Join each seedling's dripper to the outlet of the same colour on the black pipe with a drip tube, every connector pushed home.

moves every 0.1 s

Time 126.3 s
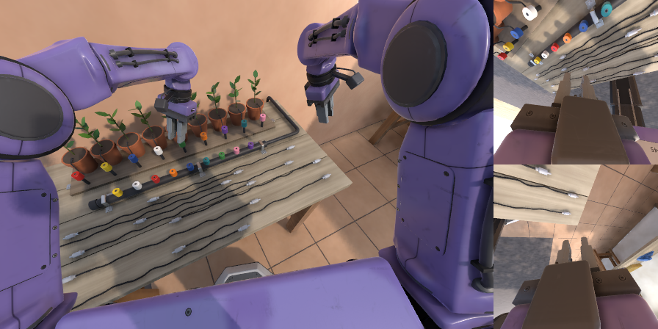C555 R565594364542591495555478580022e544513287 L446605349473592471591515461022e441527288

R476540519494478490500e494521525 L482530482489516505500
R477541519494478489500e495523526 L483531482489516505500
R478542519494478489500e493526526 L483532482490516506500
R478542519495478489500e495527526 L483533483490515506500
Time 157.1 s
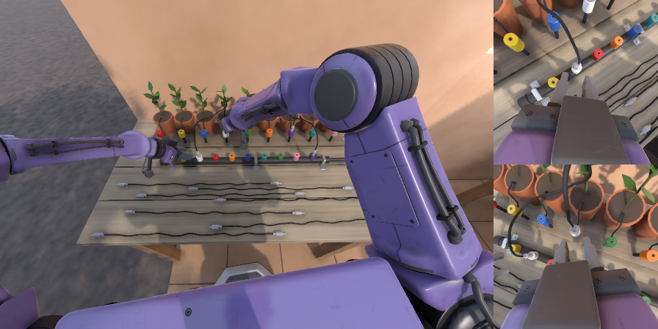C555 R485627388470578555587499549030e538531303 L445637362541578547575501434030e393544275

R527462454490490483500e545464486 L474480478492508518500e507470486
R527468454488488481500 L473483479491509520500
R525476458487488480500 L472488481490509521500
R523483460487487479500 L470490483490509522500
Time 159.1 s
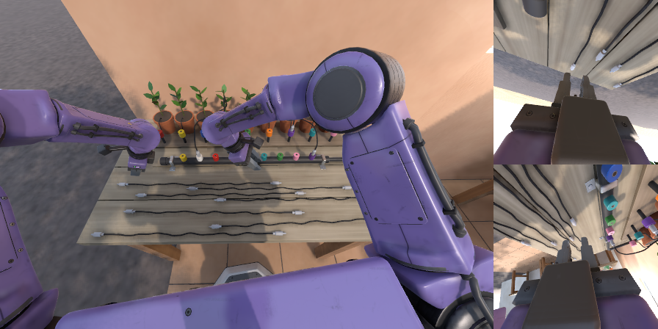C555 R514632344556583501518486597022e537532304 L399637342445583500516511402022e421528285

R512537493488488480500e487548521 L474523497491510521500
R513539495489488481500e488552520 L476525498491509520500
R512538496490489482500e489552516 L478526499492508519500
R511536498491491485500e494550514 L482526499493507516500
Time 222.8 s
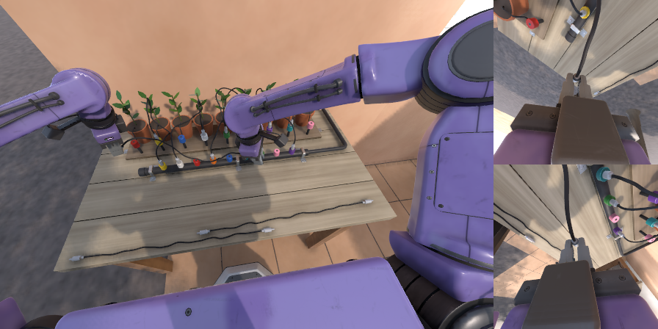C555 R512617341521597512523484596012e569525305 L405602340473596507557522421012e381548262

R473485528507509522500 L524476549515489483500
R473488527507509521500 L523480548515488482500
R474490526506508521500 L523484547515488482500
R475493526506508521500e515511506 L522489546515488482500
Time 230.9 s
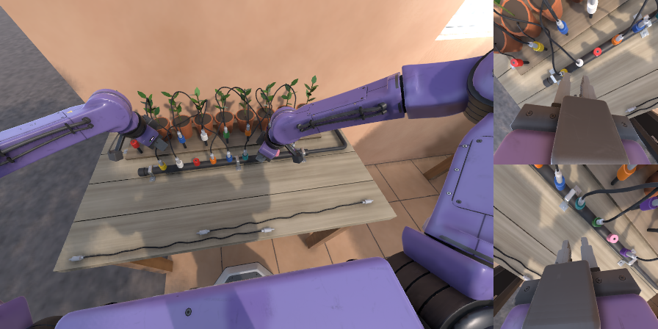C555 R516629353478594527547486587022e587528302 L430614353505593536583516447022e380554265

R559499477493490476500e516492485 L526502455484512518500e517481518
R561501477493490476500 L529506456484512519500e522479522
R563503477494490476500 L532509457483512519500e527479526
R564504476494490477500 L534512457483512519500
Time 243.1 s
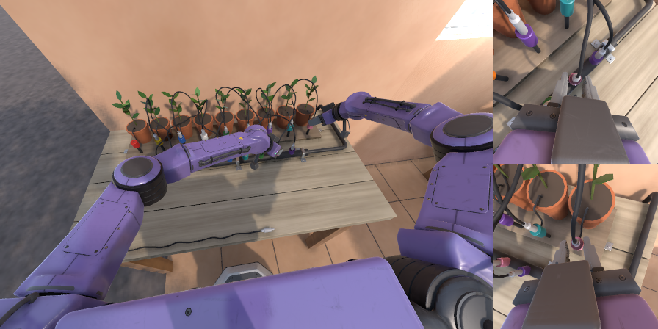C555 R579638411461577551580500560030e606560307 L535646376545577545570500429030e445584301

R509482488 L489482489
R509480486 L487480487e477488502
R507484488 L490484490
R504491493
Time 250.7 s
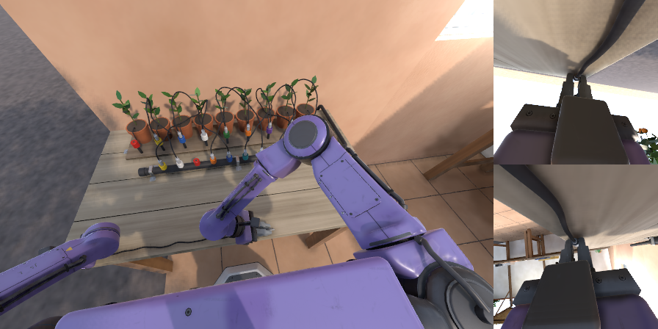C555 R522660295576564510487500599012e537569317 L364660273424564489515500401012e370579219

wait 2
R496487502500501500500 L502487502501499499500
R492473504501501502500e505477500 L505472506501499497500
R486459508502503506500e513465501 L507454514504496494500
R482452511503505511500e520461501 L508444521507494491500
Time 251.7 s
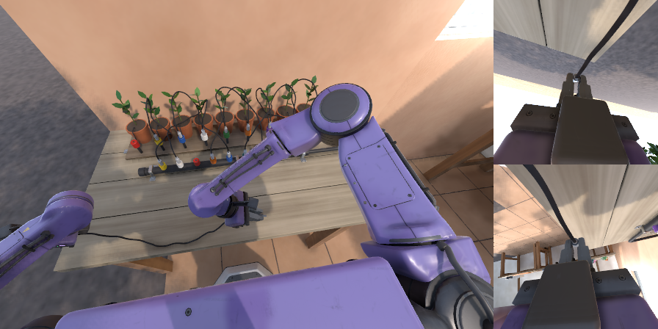C555 R514641302565576508495494600012e546551317 L367637283435575490524508403012e372582212

R468462531506508519500e524482499 L508446549512490485500
R467465533506508519500e522488500 L508448552513490485500
R465467535506508520500 L509450555514490484500
R464469536506508520500 L509453557514489483500
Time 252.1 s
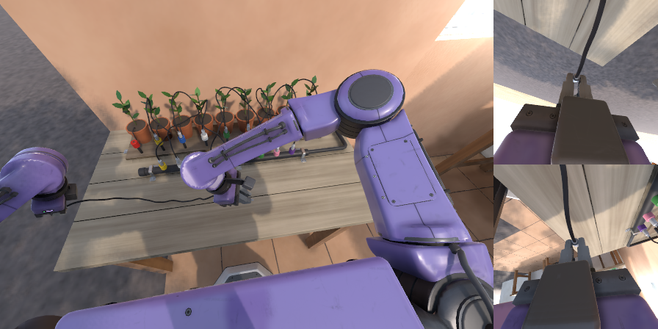C555 R502628312547588508507487599012e553547316 L370619300451587495539517409012e369573224

R463471537506508521500 L509456558515489483500
R463474538506508521500e512502502 L508458559515489483500
R463477538507508521500e510506503 L508462560515489483500
R463479538507509521500e508510504 L508465561515489482500
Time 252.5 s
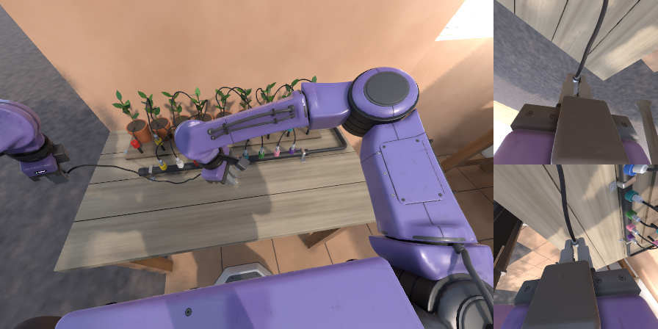C555 R490619324527596510519484597012e557546317 L373606319468595504553521418012e370561236

R463482538507509522500 L508470560515488482500
R463485537507509522500 L507475559515488483500
R464488536507509522500 L506480557515488483500
R465491535507508522500e504515505 L506484556516489483500
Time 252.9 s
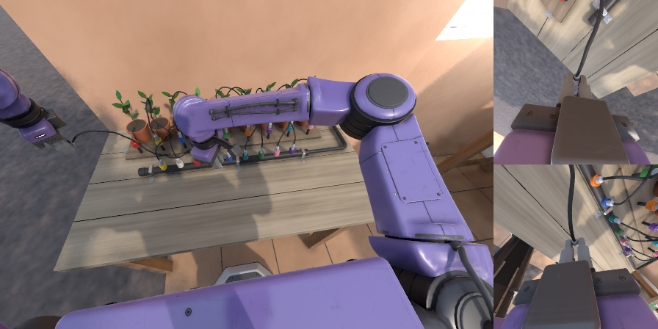C555 R480614334508599515531483594012e559549318 L375597335483598514566522428012e373553246

R466494534506508522500e505517505 L506489554516488483500
R467497533506508522500e504521506 L505493552516488483500
R469500532507509522500 L505498550515488483500
R470503530507509522500 L504503548515488483500e505508519
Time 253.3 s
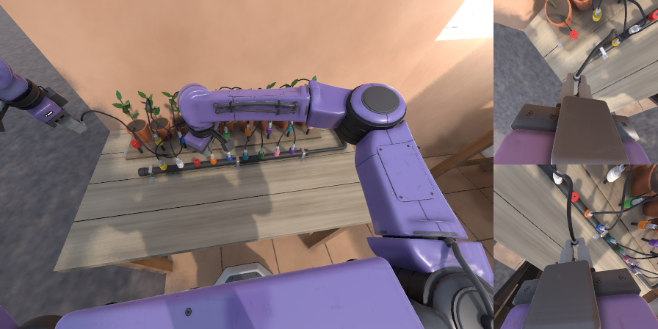C555 R468612346484596523544486589012e559555319 L377593354501595531580518442012e376551254

R471507528507509522500 L504509545515488483500
R472511526506509522500 L503515542515488483500
R474515524507509522500 L503522538515488483500
R476520522507508522500e504527504 L503529535515488483500
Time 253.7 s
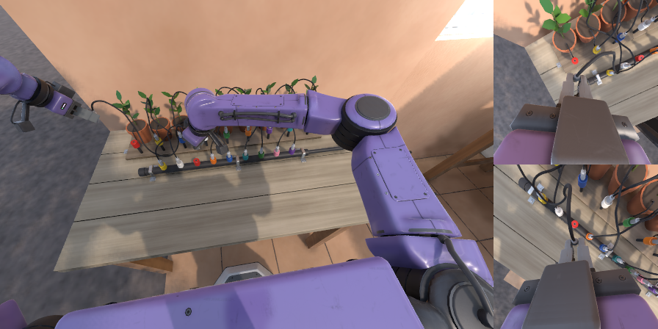C555 R460614354468590530554491583012e560561321 L379595367512589544588511454012e377555259

R478527519506507520500e504531503 L503539532514489484500
R480534516505506517500e501532502 L503547528512491486500
R483541512503504512500 L502557522508494491500
R486544509 L502563517
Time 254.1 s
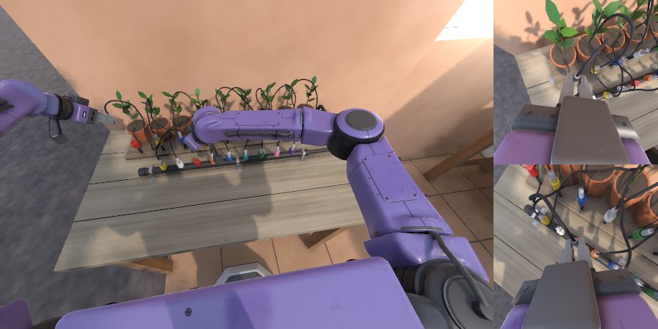C555 R453623362452578540563499578012e561570321 L380608378521578559594500466012e377561262

R490543504501501503500e489525499 L501563510
R494539502e492523498 L501558504
R497532500 L500548500
R499524499 L500536499
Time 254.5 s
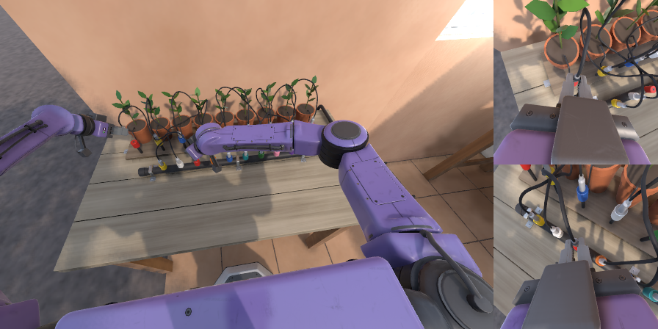C555 R450636363450577541563500578012e558577321 L381627381522576561594500467012e379567266

R500515499 L499523499
hold
hold
L501501499
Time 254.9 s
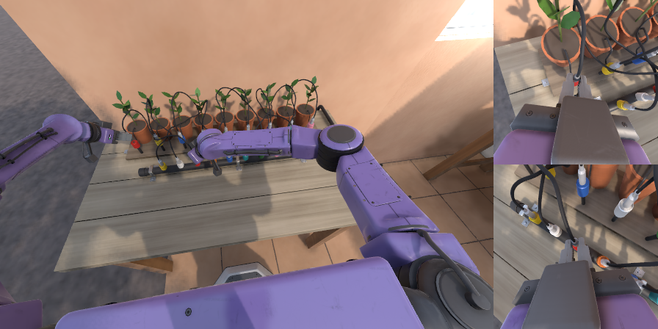C555 R450640363450577541563500577012e557579321 L381633381521577561594500467012e379569267

hold
hold
R500504500 L500504499
R500508500 L500508499
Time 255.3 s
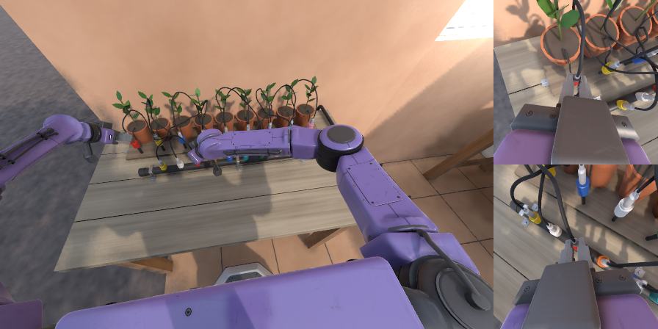C555 R450641363450577541563500577012e557579321 L381633381521577561594500467012e379569267

R500510500 L500510500
R500508500 L501508500
R500506501 L501506500
R500505500 L501505500
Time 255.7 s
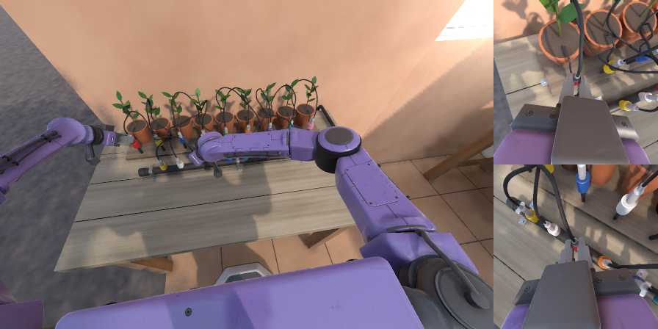C555 R450643363450577541563500577012e557581320 L381636381521577560594500467012e379571267

R501506500 L500506500
R500507500 L500507500
R500509500 L500510499
R500513500499500499500 L500513499498500500500e502507502
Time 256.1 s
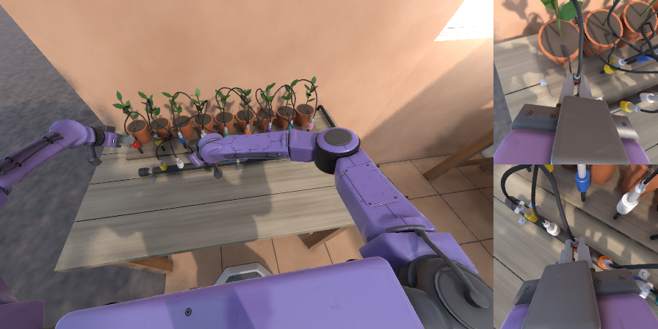C555 R450644363450576541563500578012e556581321 L381637381521576561594500467012e379571268

R500516500498500498500 L500517499497500501500e502509504
R500518500497500497500 L500520499495500501500e504508506
R499518500 L500520500
R499520500 L500522500
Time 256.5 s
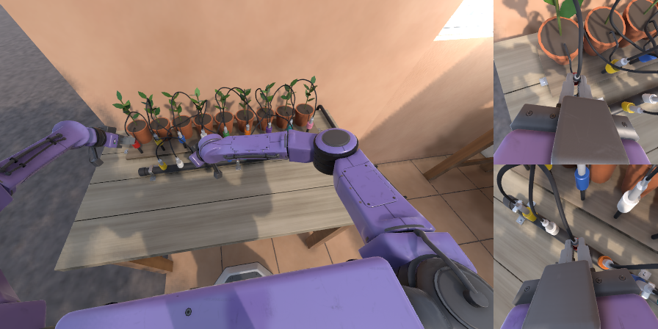C555 R449645364450576542563500577012e555582322 L380638382520576562595501468012e379573270

R499521501496500496500 L500523500495501500500
R499521501 L500522500
hold
hold
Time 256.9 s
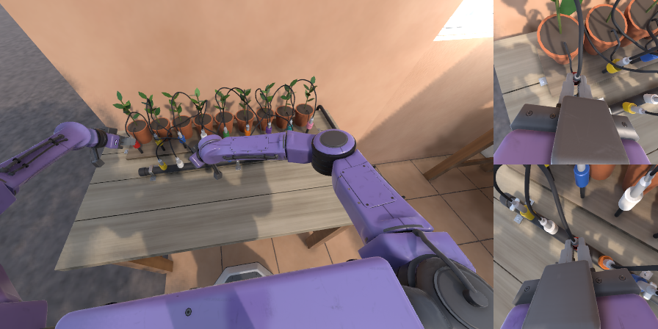C555 R449647365451577541564500577012e553583322 L380639383520576562595501468012e379573271

hold
R499508500498499499500 L500510500497501500500
R500502500499499500500 L500503500499501499500
R500500500500499500500 L500500500
R500498500500500500518 L500498500499501499518
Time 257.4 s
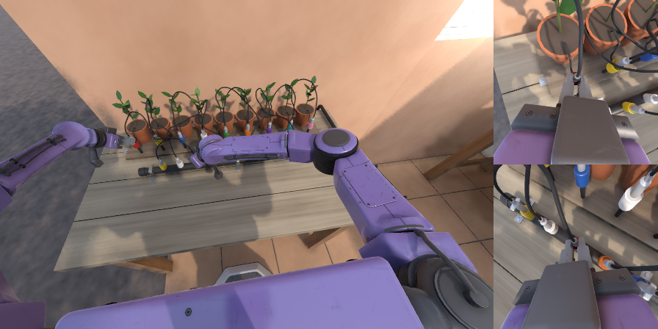C555 R450647363450577541563500578012e556582321 L381639381521576561595500468012e379573268

R500498500500500500500e501502500
hold
R500499499
R501499499 L501498499
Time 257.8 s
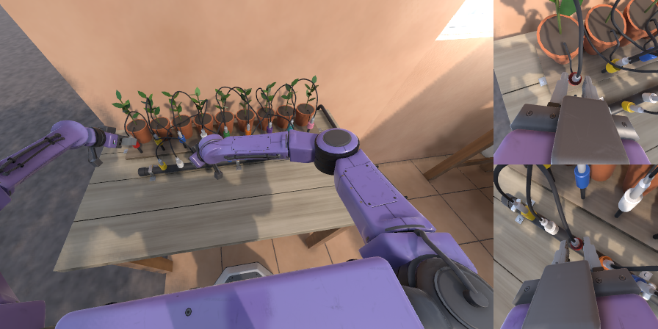C555 R450646363450577541563500577030e556582320 L381638381521577561594500467030e379572268

R504495497 L499494495
R507489494 L497489491
R511483490 L495483486
R513480489 L495480484
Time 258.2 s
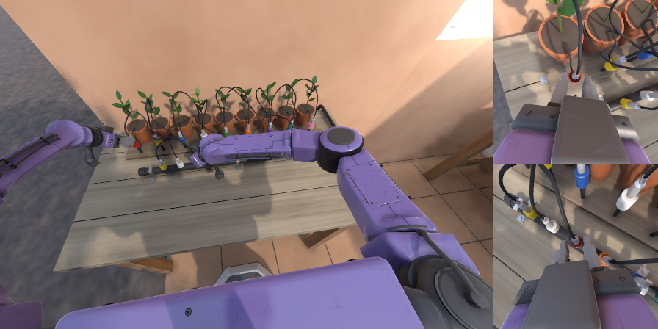C555 R452644361450577541563500578030e559580321 L380636379521577561594500467030e378571265

R511484491 L496484487
R507491495
L499497497
hold
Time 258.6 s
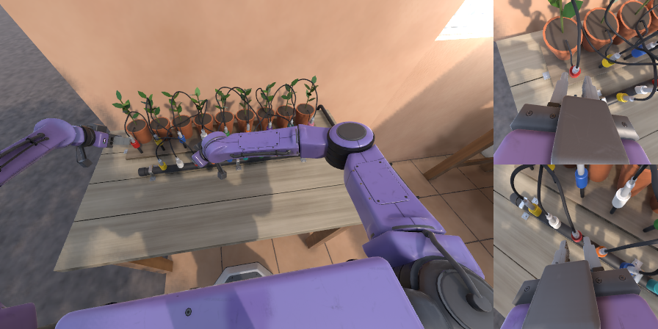C555 R454639359450576541563500578030e562578321 L379632376521577561594500467030e376569262

hold
hold
R507487495 L498487491
R514473490e517486501 L494475480
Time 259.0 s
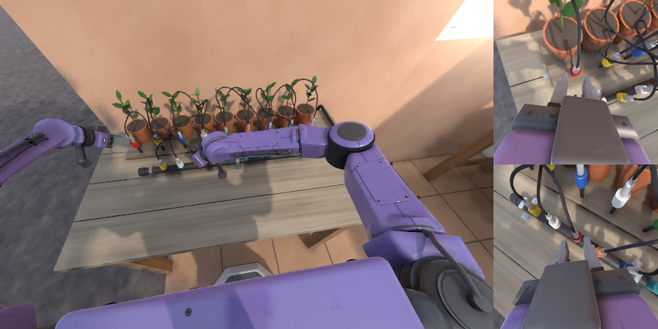C555 R455639359450577541563500578030e562577321 L379632375521577561594500467030e376569261

R523460483e529479500 L488463465
R529454478 L484459451
R533454475 L482461441
R534458475500500500540e540475493 L480467435500500500540
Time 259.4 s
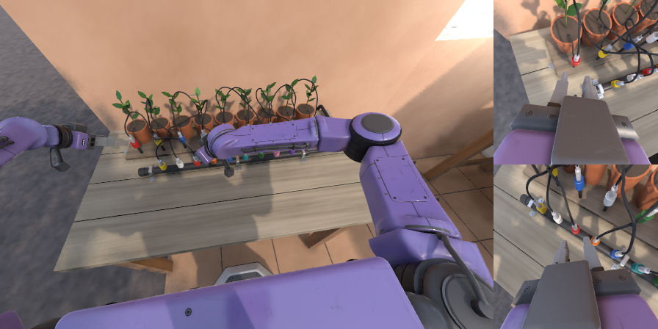C555 R463626353450576541563500577030e573570321 L374620362521576561595500467030e371566246

R534462475500500500540e539478491 L480474432500500500540
R534467475499500500540e536483490 L479478431500500500540
R534471474499500500525e536484488 L480483430499501500524
R532475473e534485487 L481487430
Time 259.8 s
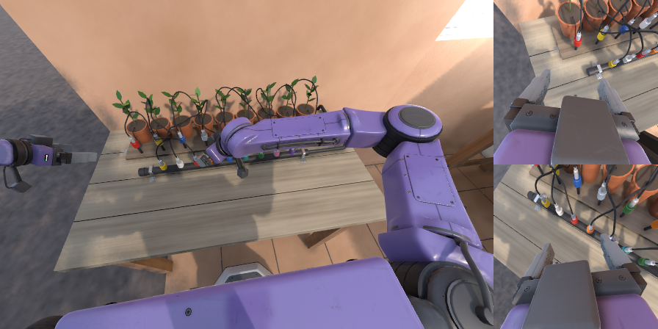C555 R472616346450576541563500577092e585564318 L369612344521576561595500468094e369572224

R528480474e529489488 L484491435e511526444
R523485475 L487494442e513521451
R518490478500500499500 L491496454
R513494481 L495499464
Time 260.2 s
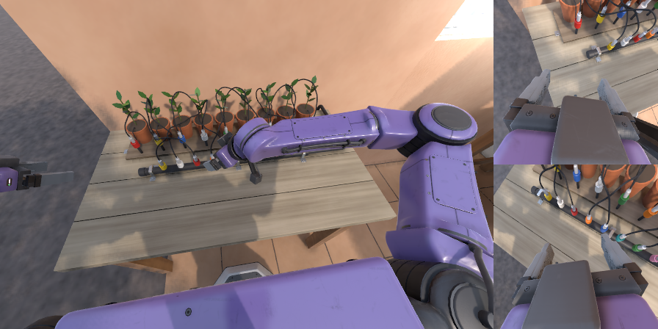C555 R481609339450576541563500577094e593561314 L364609324521576561594500467094e373579208

R508497487 L498500477
hold
L500500496500500500500
hold
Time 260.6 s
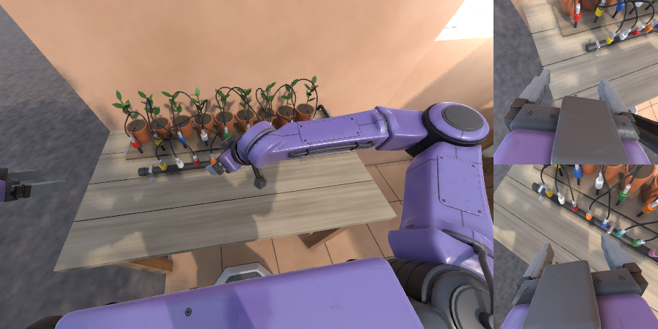C555 R484608334450576541563500577094e595559314 L363609316521577561594500467094e375581204

hold
hold
hold
hold
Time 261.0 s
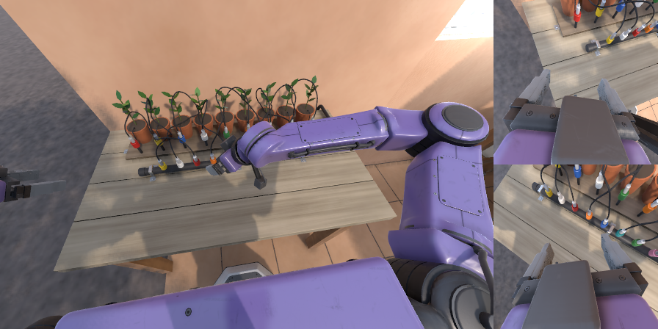C555 R484608334450577541563500577094e595559313 L363609316521577561594500467094e375581204

hold
hold
hold
L500500500
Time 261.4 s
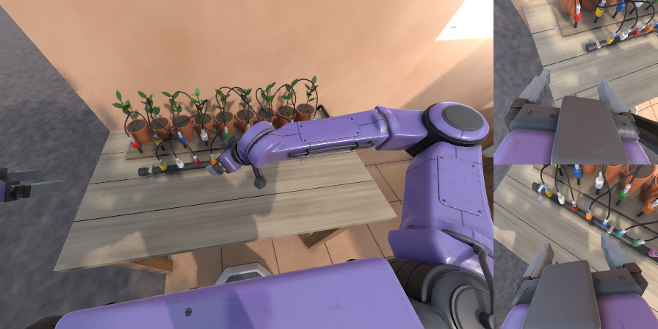C555 R484608334450577541563500577094e595559313 L363609316521577561594500467094e375581203

done
